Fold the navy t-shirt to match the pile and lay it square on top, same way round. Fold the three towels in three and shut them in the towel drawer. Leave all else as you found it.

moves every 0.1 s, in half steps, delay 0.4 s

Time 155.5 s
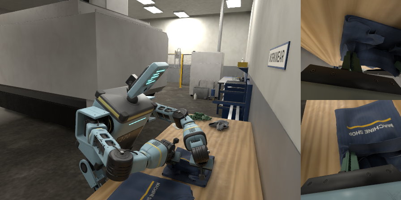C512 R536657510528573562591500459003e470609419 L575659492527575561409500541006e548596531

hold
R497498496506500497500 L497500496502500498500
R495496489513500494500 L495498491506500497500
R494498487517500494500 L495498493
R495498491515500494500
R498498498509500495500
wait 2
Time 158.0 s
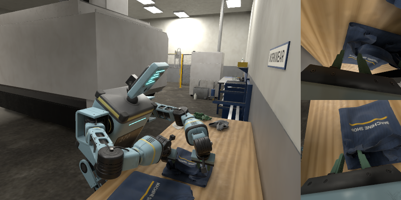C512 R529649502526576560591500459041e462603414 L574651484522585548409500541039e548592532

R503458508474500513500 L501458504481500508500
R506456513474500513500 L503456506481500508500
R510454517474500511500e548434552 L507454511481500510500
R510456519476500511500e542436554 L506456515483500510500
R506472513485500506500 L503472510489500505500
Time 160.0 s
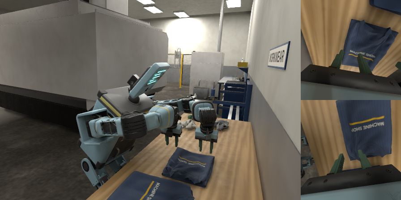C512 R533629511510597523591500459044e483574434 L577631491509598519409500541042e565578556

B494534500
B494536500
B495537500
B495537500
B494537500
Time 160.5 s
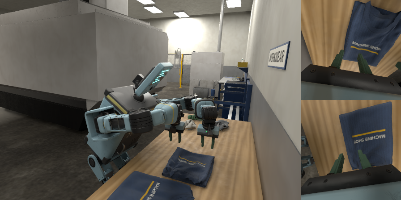C512 R540629526510597523591500459044e489574449 L584631506509598519409500541042e571578570

B494535500
B495533500
B495531500
B496529500
L500500500 B496526501
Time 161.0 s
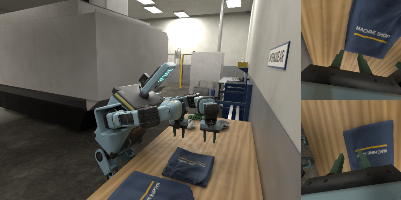C512 R548629545510597523591500459044e497574467 L592631525509598519409500541042e580578589

B497522501
B497517500
B498513499
B499508500
B500504500
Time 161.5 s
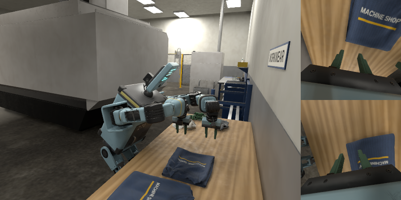C512 R555629560510597523591500459044e504574483 L599631540509598518409500541042e586578604

hold
hold
hold
hold
R502506500498514502503 L502506500498514502503
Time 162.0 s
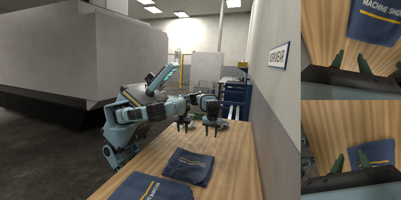C512 R557629565510597523591500459044e507574489 L601631545509598518409500541042e589578610

R502514498494530503500 L502514498496530503504
R502516500492534503500 L502516500494534503500
R502514500494534503500 L504516501494534503506
R500514500494534503500 L504516501494534503500
R500516498493534505504e510482519 L502514498494534501500
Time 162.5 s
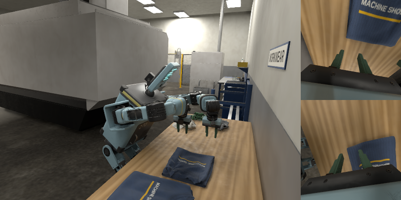C512 R557630564511597521588500453047e507574489 L601631544509598517412500548042e589579611

R500516498493534505500 L502514498494534503500
R500514500494534503500 L502516500494534503503
R500514500494534503500 L502516498494534503500e510506519
R502514498492534503500 L502514498494534503500
R500516498491534505500 L502514498494534503500
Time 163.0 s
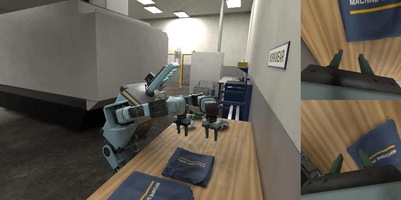C512 R557635564512599511568499427051e510570493 L602636544511599507432502573048e593582616

R500516500493534505504 L502514500494534503503
R500514500494534503500e511488522 L500516500496534503500
R500514500494534503505e511486524 L500516500496534503500
R500514500494534503500 L502514500494534503500
R500516500494534503500 L502516500494534503503
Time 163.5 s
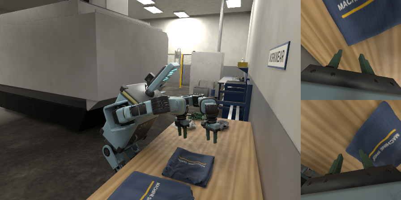C512 R557639564510599500541496409051e513568499 L602640544508600498459505591054e596585621

R498516500493534505500 L500516498494534503500
R498514500493534505503 L500514498494534503500
R500514500494534503500 L500514500494534503500
R500514500494534503500 L500514500494534503503e505508511
R498514500494534503500 L500516502494534503500
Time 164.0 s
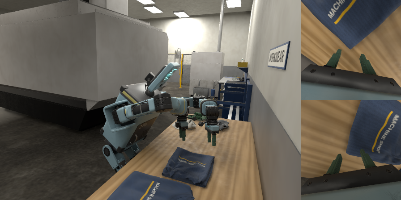C512 R557643564505599491509491401056e517566505 L602644544504599490491510599057e598589625

R498514500493534505503e511496524 L500514500494534503500
R498516500493534505500 L500516500494534503500
R498514502494532503500 L500514500494532501500
R500508500496520501500 L500510502498520502500
R500502500
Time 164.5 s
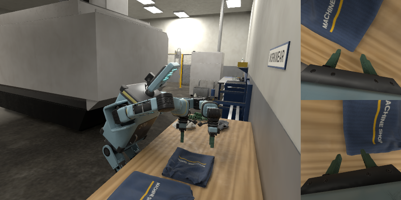C512 R557647564497599485477484404062e520566510 L602648544496599484523516596060e600593628

L500500500500500500500
L498500500
L500500500
hold
hold
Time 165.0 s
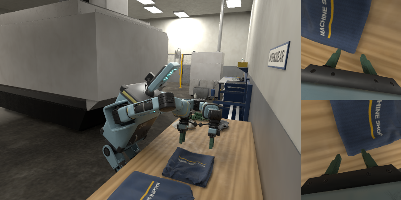C512 R557649564492598482460480411062e522566514 L602650544492598482540520590060e600596630

hold
R500500498
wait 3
R494518497 L497518496
R489536493 L495536493
R487540490 L495544493
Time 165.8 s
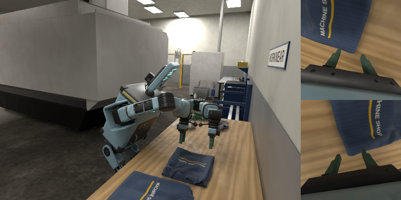C512 R557649564492598482460480410062e522566514 L602650544492598482540520590060e600596630

R491538493 L497538494
R493534495 L497536496
R495532495 L499532496
R496530498e505510505 L499530496
R498528498 L498528498e499510496
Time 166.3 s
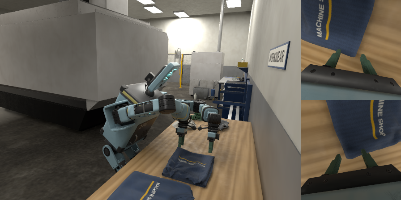C512 R555656562492598482460480411062e523569513 L601658543492598482540520590060e600599629

R498524498 L498524500e499508496
R498522498 L500522498e498508498
R500522500 L500522498e498510498
R500518500 L500518498e498508498
R500510500 L500510500
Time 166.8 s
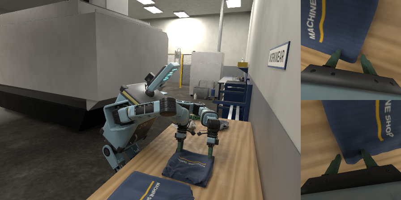C512 R554665561492598482460480411062e524573513 L601666542492598482540520590060e599604627

L500504500
hold
hold
R499508496498500502494 L500502498500500500495
R497508494498500502488 L499502496500500500489
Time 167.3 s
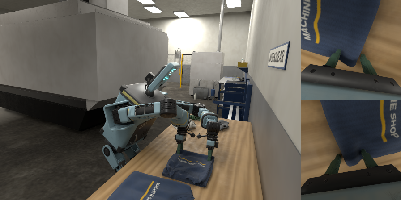C512 R554668561492598482460481410062e525575513 L600670542492598482540520590060e599606627

R497508492 L499504494
R497506492500500500492 L499502494500500500493
R495506489 L499502494
R495506491498500502493 L499504494500500500494
R497506492 L497504494
R497506494500500500494 L497504494500500500494
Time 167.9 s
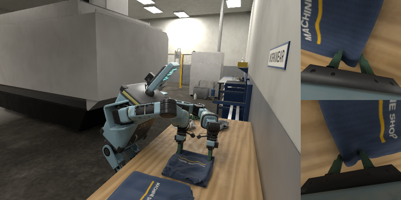C512 R554668561492598482460481410051e525576513 L600671541492598482540520590049e599606626

R497506492 L497504494
R497508494502500500492 L499504494502500500493
R497508494 L499504494
R497508494502498500490 L499506494500500500490
R495510491502498500490 L497506494500500500490
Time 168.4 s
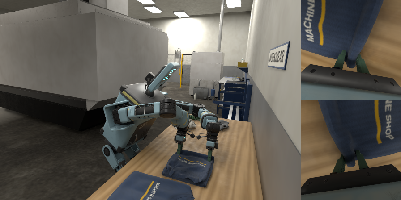C512 R553668559492598481460479411032e524575512 L599671539492598481540520589031e598606625

R495512491502500502490 L497508494500500500492
R495512491502500502490 L497508494500500500492
R495512493502500502492 L499510494502500500495
R495512495500500502493 L499510496502500500495
R494512497500500502494 L500510498
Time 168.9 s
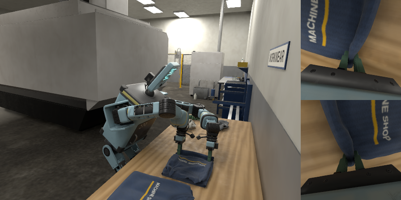C512 R552668557493598481460480410019e523575510 L599671538492598482540520589016e597606623

R496512498502500502494
R496512498502500502494
hold
hold
R493492493 L499490494
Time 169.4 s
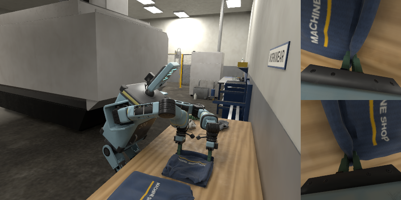C512 R552668556492598481460479411012e523575510 L598670537492598482540520590007e597606622

R491472489 L495470489
R494460487 L494456487
R495454489 L493450489
R495452491500500500500e479466489 L495450489e497470492
R495452489 L495450489e497468492
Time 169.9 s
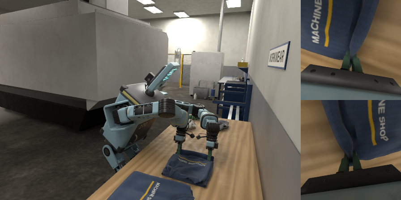C512 R551666556492598481460480411011e523574509 L598669536492598482540520590007e597606622

R495452489 L495452489
R495456491 L495456491
R497474496 L497472494
hold
hold
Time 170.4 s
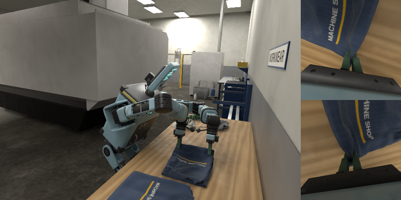C512 R550654553492598482460480411011e517566505 L597655533492598482540520590007e596599619

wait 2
R500500500
R504514502 L502514502
R505538511 L503538506502500498500
R506552515 L505554509
R508552515 L505554509502500498500
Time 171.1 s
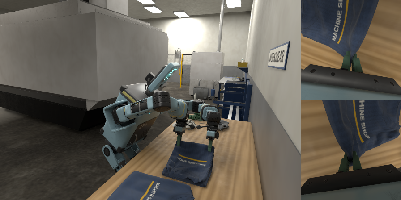C512 R549649552492598482460480411011e515563504 L596650532492598482540520590007e596596618

R506546513e520520519 L505546509502500498500
R505540511e516518516 L505538511504500499500e500510502
R503530508 L506530513
R501520506 L506520513502500498500
R501512504 L506512513504500499514
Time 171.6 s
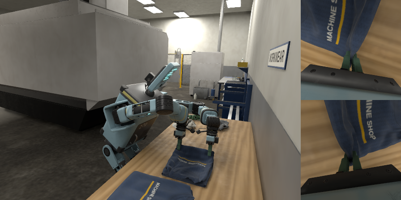C512 R551658554491598481460480411011e519569506 L597660534493598484540518590007e596601618

L508504515504500499500
L508500517506500499524
L508500517506500497500
L508498517506500497529
L509496521504500497500
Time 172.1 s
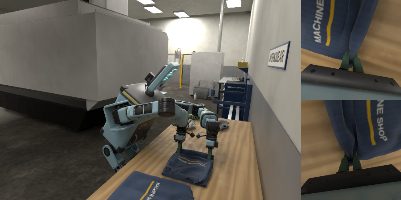C512 R552666556492598482460480411011e522573509 L598667537494599487540515590018e596603620

L506498517504500499500
L503500508
hold
hold
L500506498
